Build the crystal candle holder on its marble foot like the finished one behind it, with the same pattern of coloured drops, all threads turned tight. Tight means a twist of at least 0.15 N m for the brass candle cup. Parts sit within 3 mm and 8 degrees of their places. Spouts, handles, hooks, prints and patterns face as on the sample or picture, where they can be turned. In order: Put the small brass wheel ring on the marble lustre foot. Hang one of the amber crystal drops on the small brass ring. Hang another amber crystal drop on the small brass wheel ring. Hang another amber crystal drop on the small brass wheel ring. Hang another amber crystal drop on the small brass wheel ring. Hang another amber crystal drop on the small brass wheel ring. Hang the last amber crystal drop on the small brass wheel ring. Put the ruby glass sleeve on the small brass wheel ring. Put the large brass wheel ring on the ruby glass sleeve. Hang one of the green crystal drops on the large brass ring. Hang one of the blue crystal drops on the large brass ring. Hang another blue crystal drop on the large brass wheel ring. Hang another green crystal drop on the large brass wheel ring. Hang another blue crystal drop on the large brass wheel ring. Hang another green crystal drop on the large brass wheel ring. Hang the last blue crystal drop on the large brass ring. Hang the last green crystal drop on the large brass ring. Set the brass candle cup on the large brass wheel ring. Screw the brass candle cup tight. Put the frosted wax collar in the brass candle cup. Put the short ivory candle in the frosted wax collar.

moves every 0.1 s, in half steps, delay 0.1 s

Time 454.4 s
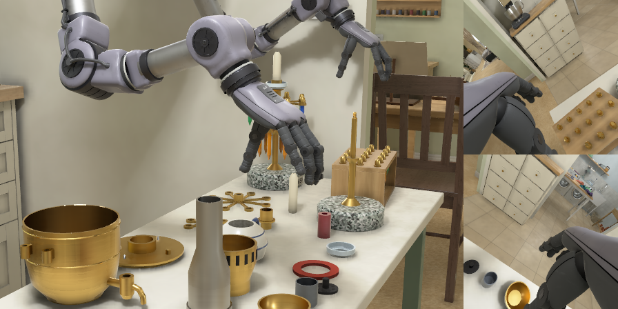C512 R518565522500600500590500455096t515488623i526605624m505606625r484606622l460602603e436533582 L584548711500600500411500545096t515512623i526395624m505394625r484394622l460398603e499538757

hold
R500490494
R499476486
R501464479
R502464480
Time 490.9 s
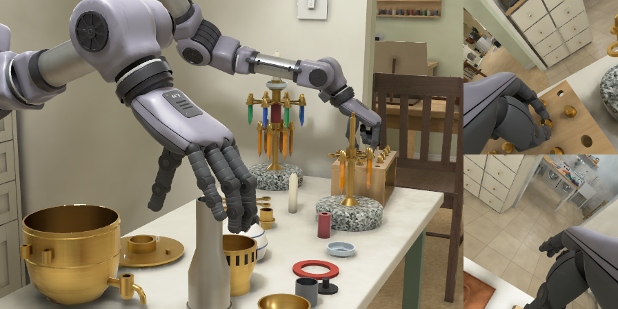C512 R490557444500600500588500453096t515488623i526605624m505606625r484606622l460602603e411530507 L583594685500600500404500529000t514466623i521444625m505457571r489460564l473462557e481528701

L501408501m500500497l500500498
L501400499m500500497r500500497l500500498
L498400493m500500497r500499497l500499498
L496408480
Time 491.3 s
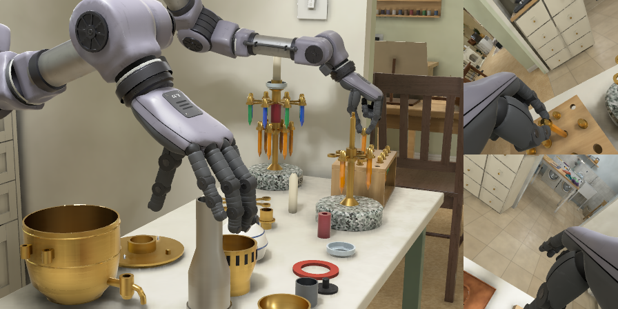C512 R491557445500600500588500453096t515488623i526605624m505606625r484606622l460602603e411530507 L583576685500600500404500529000t514465623i521444625m505457568r489460561l473462555e480519711

L493422466t503488496m500500497r500499497l500499498
L491440445
L489452427
L485470407m500499498r500499499l500499498
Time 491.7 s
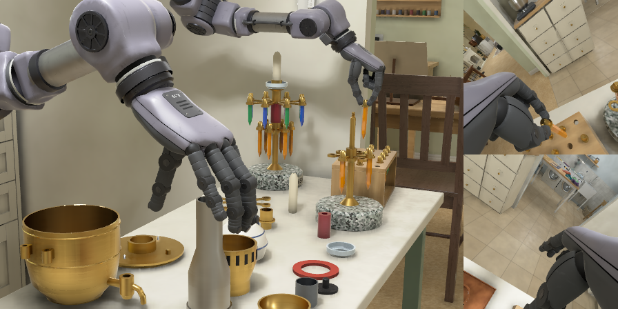C512 R491557445500600500588500453096t515488623i526605624m505606625r484606622l460602603e411530507 L581559678500600500404500529000t514465623i521444625m505456564r488459557l473461552e482512717

L482484399
L480496392
L482500387
L482506390
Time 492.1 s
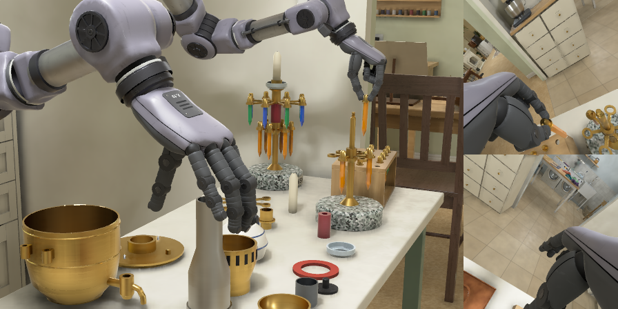C512 R491557445500600500588500453096t515488623i526605624m505606625r484606622l460602603e411530507 L577555657500600500404500529000t514465623i521444625m505455563r488458556l472460551e483527700

L482510399
L486516421
L491520451t504488496r500499500
L496514477
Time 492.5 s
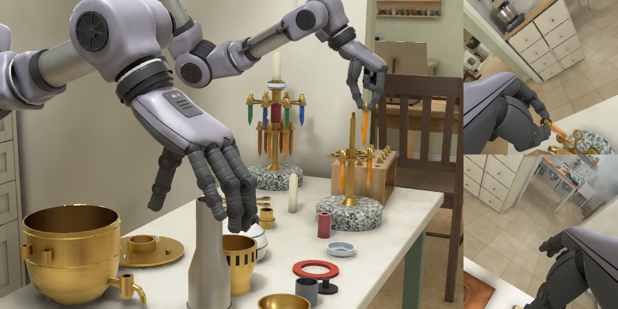C512 R490557444500600500588500453096t515488623i526605624m505606625r484606622l460602603e411530507 L573557637500600500404500529000t514465623i521444625m505455563r488458556l472460550e481539673

hold
hold
hold
hold
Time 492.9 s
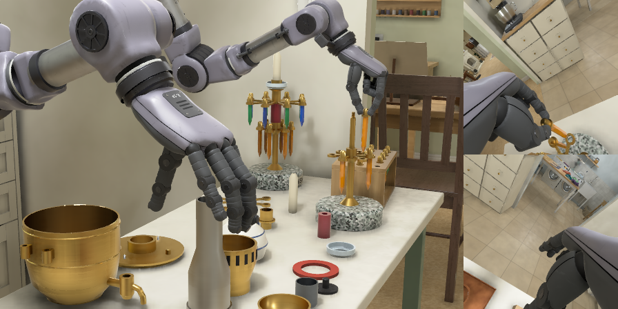C512 R491557445500600500588500453096t515488623i526605624m505606625r484606622l460602603e411530507 L573558634500600500404500529000t515465623i521444625m505455563r488457556l472460550e480541669

hold
L499512501
L496526502
L494534500
L497536500
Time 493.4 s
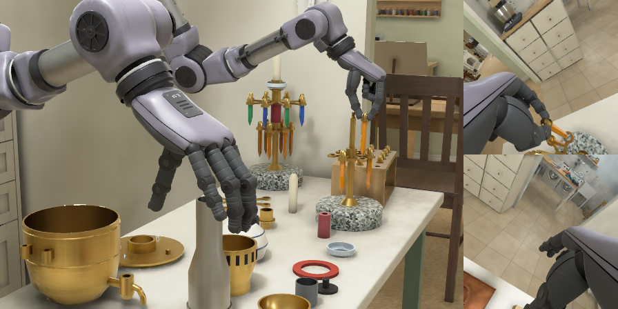C512 R490557444500600500588500453096t515488623i526605624m505606625r484606622l460602603e411530507 L572562634500600500404500529000t515465623i521444625m505455563r488457556l472460550e479541669

L500548500
L500560500
L497564500
L497560500
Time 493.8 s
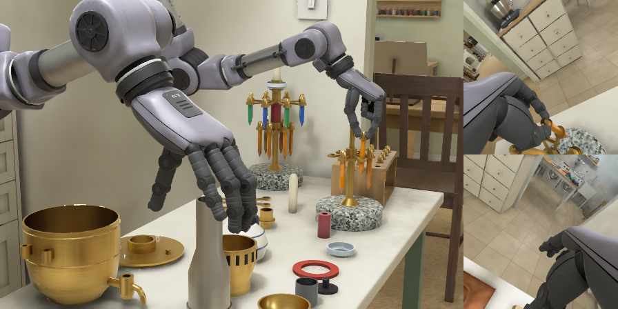C512 R490557444500600500588500453096t515488623i526605624m505606625r484606622l460602603e411530507 L572573634500600500404500529000t515465623i521444625m505455563r488457556l472460550e476543668

L499546501
L500528500
L500512500
L500504500
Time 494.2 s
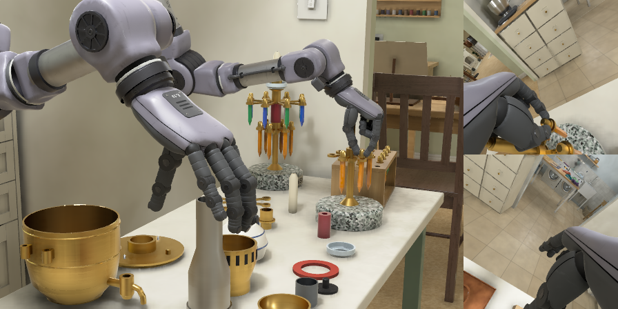C512 R491557444500600500588500453096t515488623i526605624m505606625r484606622l460602603e411530507 L572581634500600500404500529000t515465623i521444625m505455563r488457556l472460550e473544667

hold
hold
Lt503491498i499509497
Lt501497499i500503499
Lt500501500i500499500
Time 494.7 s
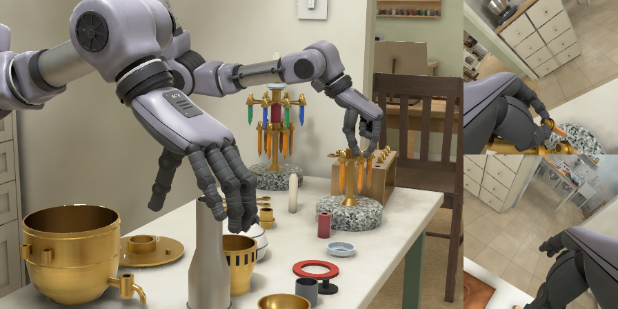C512 R491557444500600500588500453096t515488623i526605624m505606625r484606622l460602603e411530507 L572582634500600500404500529001t515465623i521444625m505455563r488457556l472460550e473544667

hold
Lt500501500
Li500499500
L500496500
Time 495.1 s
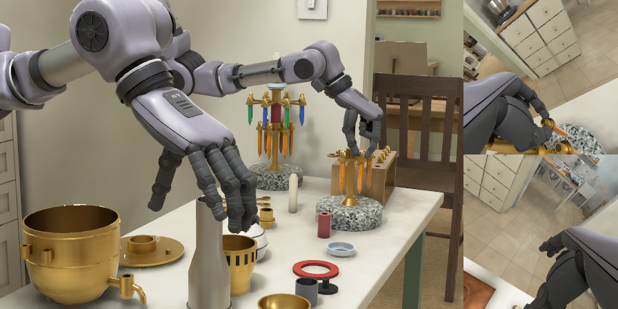C512 R491557444500600500588500453096t515488623i526605624m505606625r484606622l460602603e411530507 L572582634500600500404500529003t515467624i521442625m505455563r488457556l472460550e473544667

L500482500t500504500i500495500m500500501
L500460500t500505500i501494500m500501505r500502504l500501504
L503432500m500501506r500501505l501502506
L504408504i500497500m500500506r500501505l501502507
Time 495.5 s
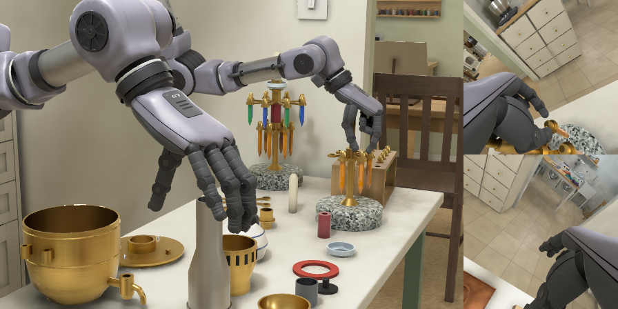C512 R490557444500600500588500453096t515488623i526605624m505606625r484606622l460602603e411530507 L572578634500600500404500529008t515470624i522438625m505456564r488457557l472460551e473544668

L509402511i500498500m500500506r500501505
L515408519t500501501m500500505r500501505l500500503
L525430532m500500504r500501504l500500502
L534458545r500501502
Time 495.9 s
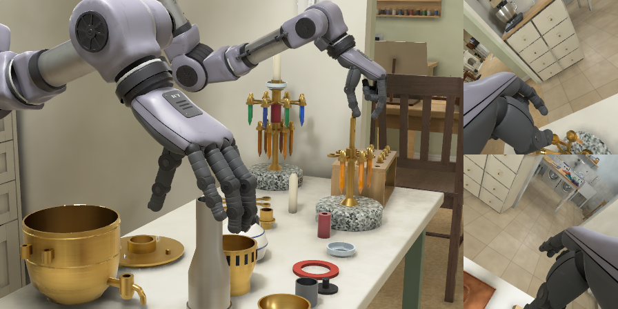C512 R490557444500600500588500453096t515488623i526605624m505606625r484606622l460602603e411530507 L574558636500600500404500529012t515472624i522435625m505457572r489459564l473462558e481540672

L537482569
L535494589
L527500604
L520500608
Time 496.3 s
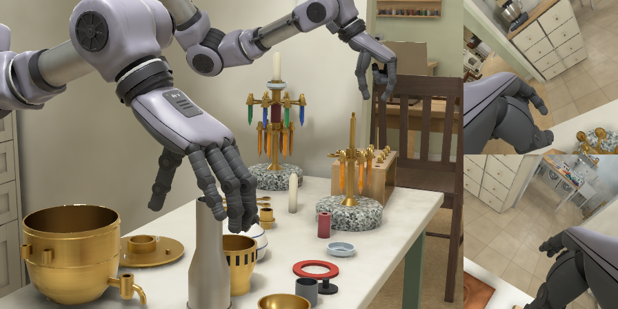C512 R491557444500600500588500453096t515488623i526605624m505606625r484606622l460602603e411530507 L581552650500600500404500529013t515473625i522434625m505456574r489460566l473462559e488531688

L514500611
L508502611
L507510604
L505522595
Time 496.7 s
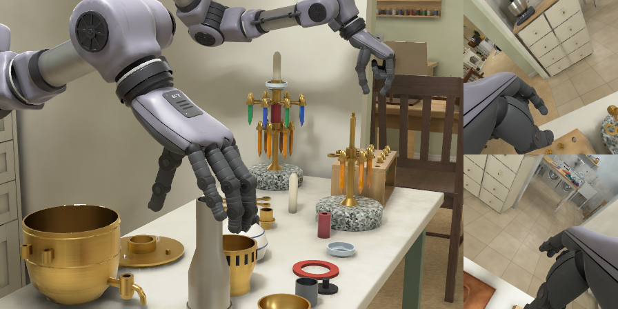C512 R491557444500600500588500453096t515488623i526605624m505606625r484606622l460602603e411530507 L585552673500600500404500529013t515473625i522434625m505456574r489460566l473462559e487515712

L504538578
L502554565
L502572548
L501586531
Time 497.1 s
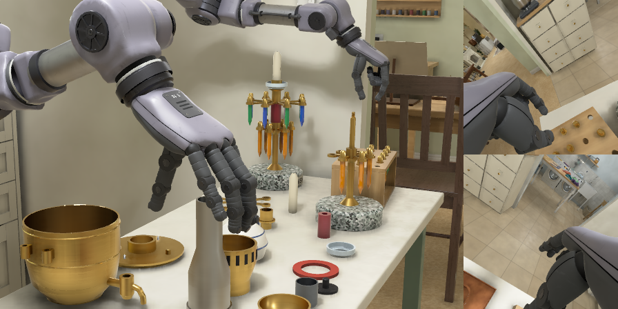C512 R491557445500600500588500453096t515488623i526605624m505606625r484606622l460602603e411530507 L586560691500600500404500529013t515473625i522434625m505456574r489460566l473462559e484505721

L501596514
L500600506
L500580500
L500552500
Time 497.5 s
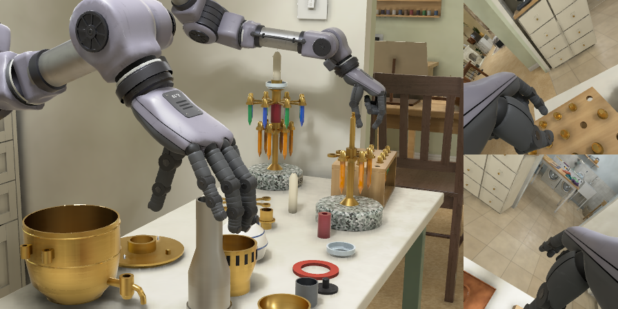C512 R490557444500600500588500453096t515488623i526605624m505606625r484606622l460602603e411530507 L586580695500600499404500529013t515473625i522434625m505456574r489460566l473462559e484517711

L500528500
hold
hold
hold
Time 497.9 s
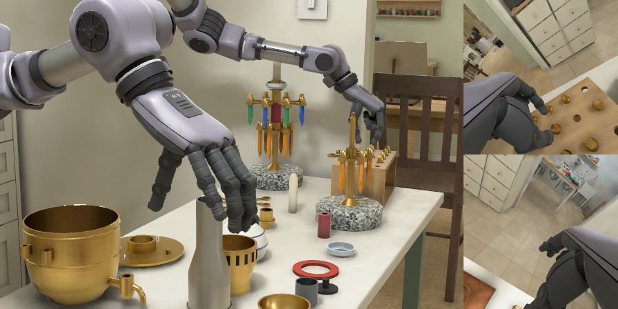C512 R490557444500600500588500453096t515488623i526605624m505606625r484606622l460602603e411530507 L586587695500600500404500529013t515473625i522434625m505456574r489460566l473462559e484521707

hold
L500518500
L501534501t500497500
L500538500t501494500i500504500
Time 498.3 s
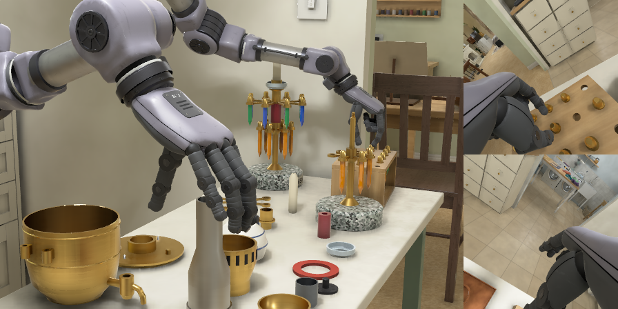C512 R491557445500600500588500453096t515488623i526605624m505606625r484606622l460602603e411530507 L586590695500600500404500529013t515473625i522434625m505456574r489460566l473462559e484522706

L500532500
L500518500t500495500
Lt500495500i500504500
Lt500495500i500504500
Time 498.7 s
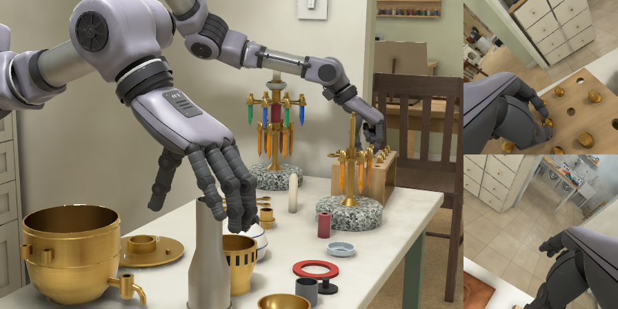C512 R490557444500600500588500453096t515488623i526605624m505606625r484606622l460602603e411530507 L586595695500600500404500529004t515467625i522438625m505456574r489460566l473462559e485525702

Lt500495500i500504500
Lt500500499
Lt501494498i500505499
L500498500t501488496i499509496m500500497r500500497l500500498
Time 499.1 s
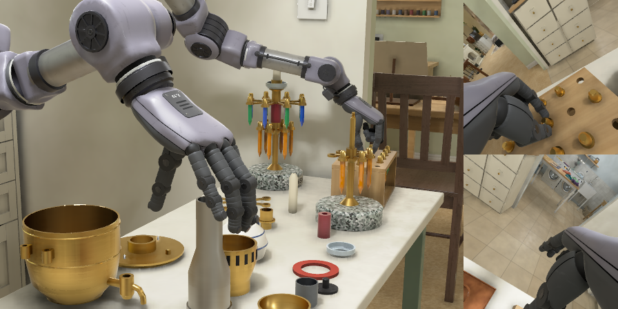C512 R491557444500600500588500453096t515488623i526605624m505606625r484606622l460602603e411530507 L586595695500600500404500529001t515465625i521441626m505456574r489460566l473462559e485525702

L500484500t502484495i499513495
L501466501m500500497r500500497l500500497
L501438501500498500500i499513495m500500497r500500497
L500416500500496500500m500500497l500500498
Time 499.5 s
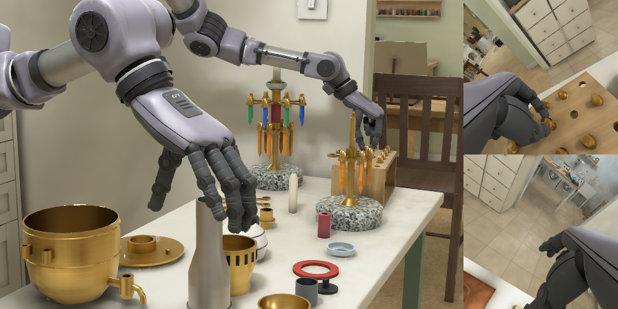C512 R490557444500600500588500453096t515488623i526605624m505606625r484606622l460602603e411530507 L586590695500600500404500529000t514462624i521441625m505456571r489460563l473462557e485523704

L499410499500494500500m500500497r500500497l500500498
L498416493500492500500
L493432469499490501500m500500497r500499497l500500498
L485446445499488501500
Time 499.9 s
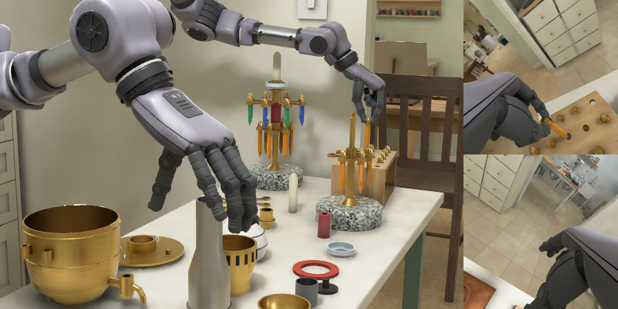C512 R491557445500600500588500453096t515488623i526605624m505606625r484606622l460602603e411530507 L586572694500600501403500524000t514462624i521441625m505456567r489460559l473462555e483514715

L480458422500488500500i499514495m500500497r500499498l500499498
L475466406500488500500
L473474396500486500500m500499498r500499499l500499498
L474480399499486501500
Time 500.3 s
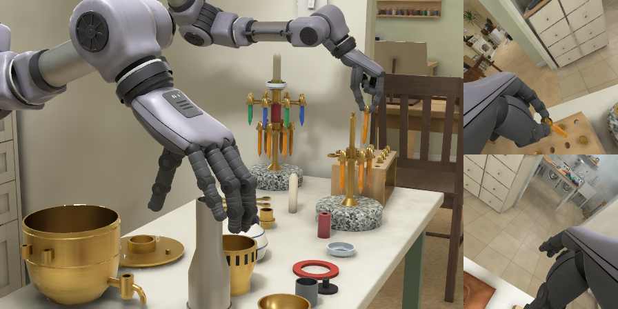C512 R491557444500600500588500453096t515488623i526605624m505606625r484606622l460602603e411530507 L581563677500600501401500514000t514462624i521442625m505456564r488459557l473461553e481518713

L475482400499486501500
L477484407500488500500t504487495m500500499r500499499l500499499
L482488426500490500500
L487492452
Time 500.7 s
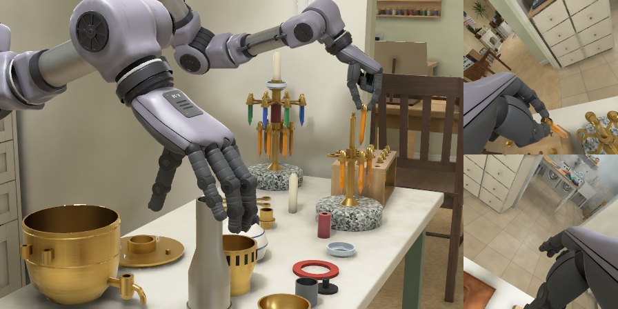C512 R491557444500600500588500453096t515488623i526605624m505606625r484606622l460602603e411530507 L576559657500600500400500504000t514462624i521442625m505455563r488458556l472461551e480533694

L495494479500498500500
L498498493
hold
hold
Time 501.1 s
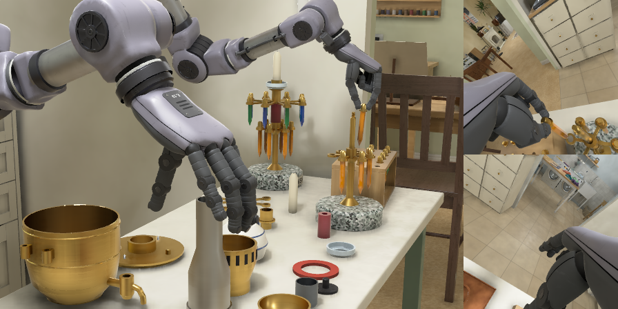C512 R491557444500600500588500453096t515488623i526605624m505606625r484606622l460602603e411530507 L574558652500600500400500502000t515463624i521442625m505455563r488457556l472460551e479537685

L499512499
L498526496
L497534497
L499536501
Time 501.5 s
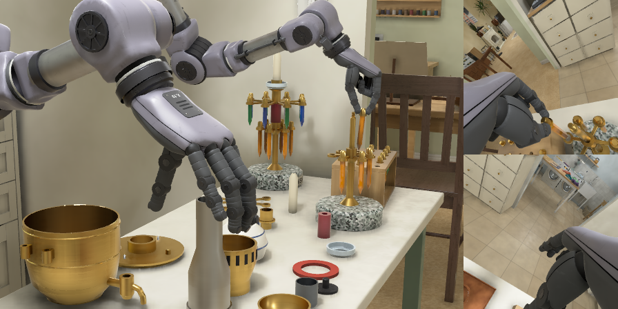C512 R490557444500600500588500453096t515488623i526605624m505606625r484606622l460602603e411530507 L574562652500600500400500503000t515463624i521442625m505455563r488457556l472460551e478538684

L499548501
L497562503
L496566502
L497560503
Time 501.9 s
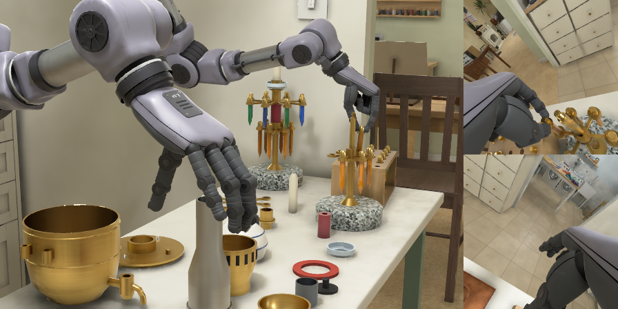C512 R490557444500600500588500453096t515488623i526605624m505606625r484606622l460602603e411530507 L574573652500600500400500503000t515463624i521442625m505455563r488457556l472460551e475540682

L499546501
L497528500
L500514500
hold
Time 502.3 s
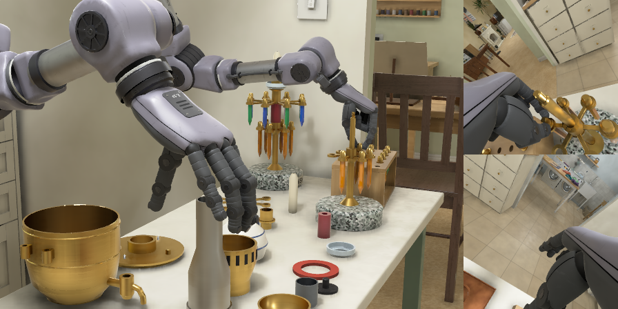C512 R491557444500600500588500453096t515488623i526605624m505606625r484606622l460602603e411530507 L573581652500600500400500503000t515463624i521442625m505455563r488457556l472460551e472541680

hold
hold
hold
Lt501493498i499508497
Lt500499500i500501500
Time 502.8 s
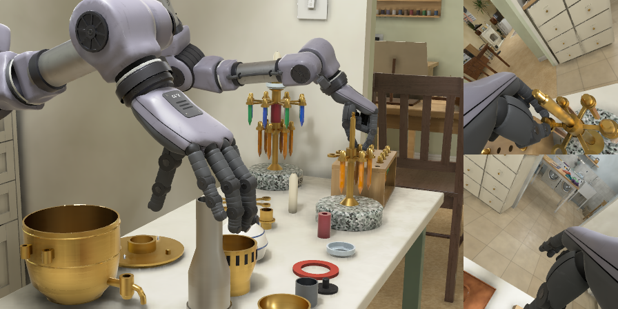C512 R491557444500600500588500453096t515488623i526605624m505606625r484606622l460602603e411530507 L573582652500600500400500503000t515463624i521442625m505455563r488457556l472460551e472541680

Lt500501500i500499500
hold
Lt501500500i500499500
Lt500501500i500499500
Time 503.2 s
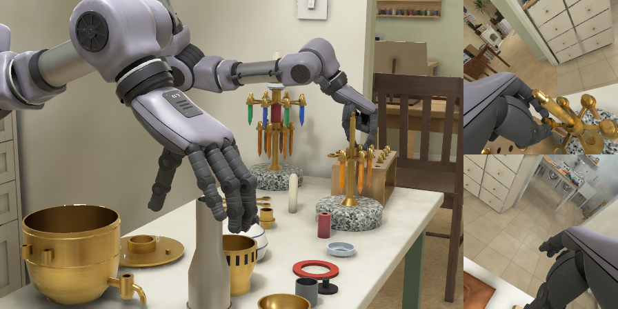C512 R491557444500600500588500453096t515488623i526605624m505606625r484606622l460602603e411530507 L573581652500600500400500503002t514465624i522440626m505455563r488457556l472460551e472541680

Lt500503500i500497500
hold
Lt500503500i500499500m500501503r500501502l500501502
Lm500501506r500502506l500501504
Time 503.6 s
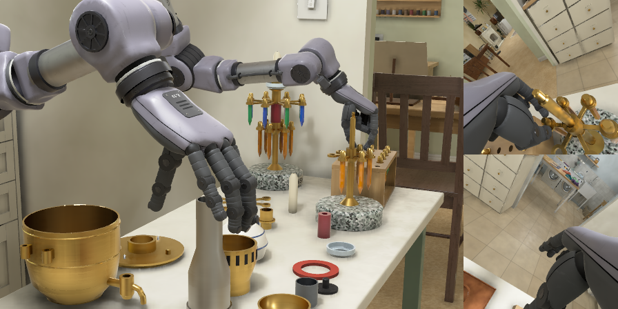C512 R491557444500600500588500453096t515488623i526605624m505606625r484606622l460602603e411530507 L573582652500600500400500503005t514467624i522438626m505455563r488457556l472460551e472541680

L500492500t500503500i500499500m500500507r500503507l500502506
L500476500500498500500t500504500i500497500m500500506r500502506l500502505
L506466511501492501500m500500506r500500505l500501504
L515468531500486500500r500500503l500500503
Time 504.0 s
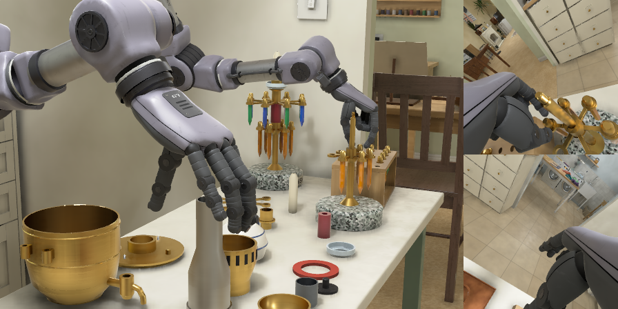C512 R490557444500600500588500453096t515488623i526605624m505606625r484606622l460602603e411530507 L573579653500600500400500502009t514470624i522437626m505456570r489460563l473462557e472541680

L528480556500480500500
L538500579500474500500r500500501
L546514589500470500500
L549522594500468500500
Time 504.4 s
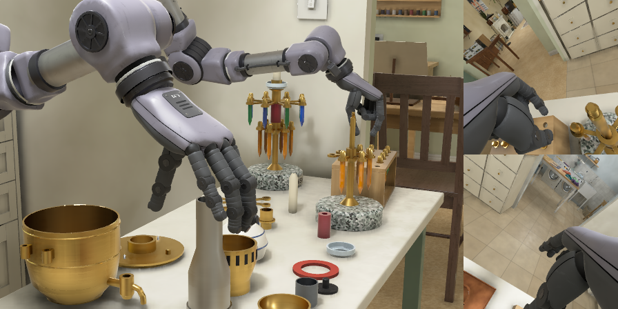C512 R491557444500600500588500453096t515488623i526605624m505606625r484606622l460602603e411530507 L580576666500600500401500485011t514472624i522435626m505456574r489460566l473462559e479536688

L547528596500468500500
L549530597501466499500
L547530593501466499500
L546528589501468499500
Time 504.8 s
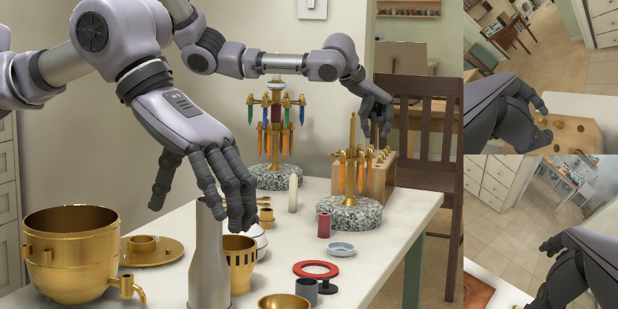C512 R490557445500600500588500453096t515488623i526605624m505606625r484606622l460602603e411530507 L589581683500600499406499465011t514472624i522435626m505456574r489460566l473462559e485532689

L540526578501474499500
L531520558503480500500
L518512533503486500500
L508506512
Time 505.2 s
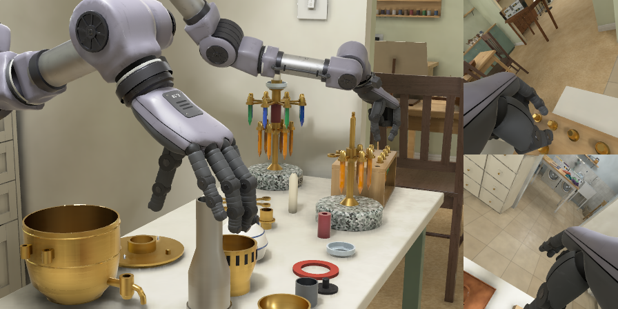C512 R491557445500600500588500453096t515488623i526605624m505606625r484606622l460602603e411530507 L598586700500600500415500447011t514472624i522435626m505456574r489460566l473462559e496527685

hold
hold
hold
L501520499
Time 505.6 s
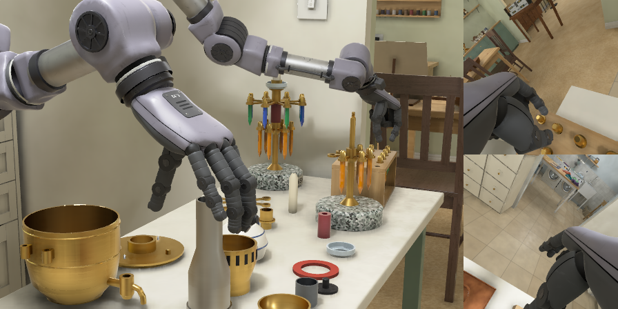C512 R490557444500600500588500453096t515488623i526605624m505606625r484606622l460602603e411530507 L599587702500600500417500445011t514472624i522435626m505456574r489460566l473462559e497526684

L501536499t501498500i500503500
L500540497t501495500i500506500
L501530499
L500518500t500496500i499506500
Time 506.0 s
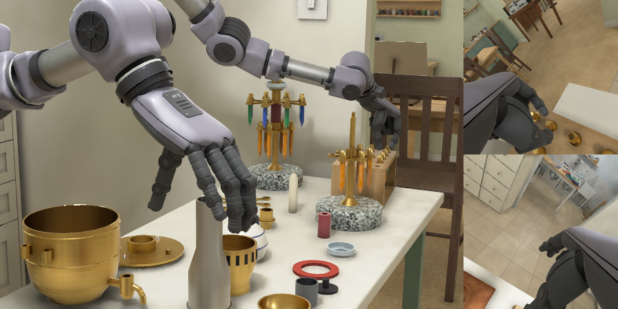C512 R490557444500600500588500453096t515488623i526605624m505606625r484606622l460602603e411530507 L599593701500600500417500445008t515470624i522437626m505456574r489460566l473462559e499526680

Lt500496500i500506500
Lt500496500i500506500
Lt500499500i500503499
Lt501495498i500507497m500500499r500500499l500500499
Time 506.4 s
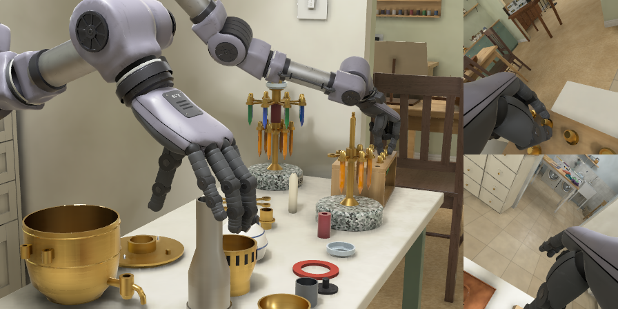C512 R491557445500600500588500453096t515488623i526605624m505606625r484606622l460602603e411530507 L599595701500600500417500445002t515467625i521443627m505456574r489460566l473462559e500526679

Lt501490496i499511495m500500497r500500497l500500497
L500498500t501487495i499513494
L500482500t502487496m500500497r500500497
L500462500m500500497r500500497l500500498
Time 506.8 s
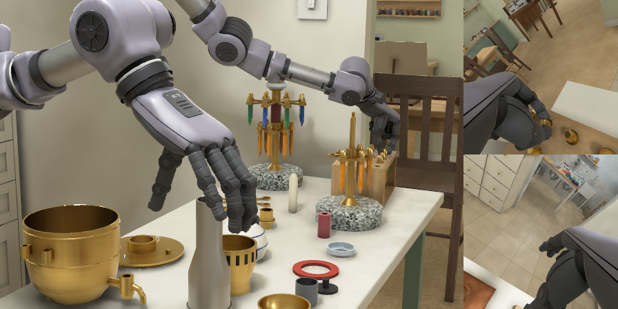C512 R491557444500600500588500453096t515488623i526605624m505606625r484606622l460602603e411530507 L599595701500600500417500445000t514466624i521445625m505456571r489460564l473462557e500526679

L501434501t503492498i499508497m500500497l500500498
L500414500t503494499i500505499m500500497r500500497l500500498
L499410499i499506498m500500497r500499497l500500498
L494418492t503492498i499508497m500500497l500499498
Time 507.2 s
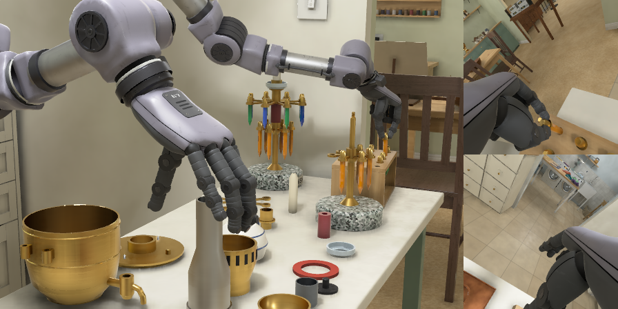C512 R491557444500600500588500453096t515488623i526605624m505606625r484606622l460602603e411530507 L599582701500600501417501445000t514466624i521444625m505456568r489460560l473462555e497526685

L481436471t502491497i499510496m500500497r500499498l500499498
L463448449t502489497i499511496r500499498
L448464430t503488496i499513495m500499498l500499498
L440472417t503486495i499514494r500499499
